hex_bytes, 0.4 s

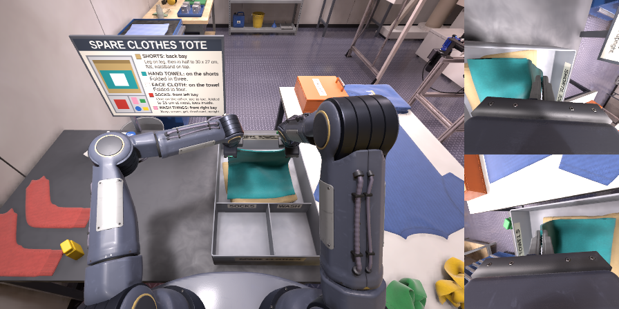R 236 610 565, 24 86 44, 0 46 -89, 3. L -7 610 564, 0 89 46, 0 -46 89, 3. Base. Head 0 49. Camera 784, 0 75 66, 100 0 0

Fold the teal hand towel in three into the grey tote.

7EA95682F9E281086AF867FF6AD8315FD8007FEFA6800800800800800
